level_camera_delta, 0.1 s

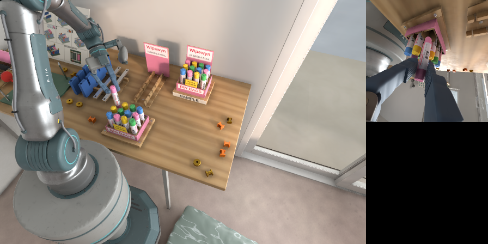R -263 655 645, 40 68 -62, 85 -1 53, 22. Base. Camera 827, 2 80 59, 100 -2 0

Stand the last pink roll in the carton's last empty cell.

R502502496501500500498 B500500500
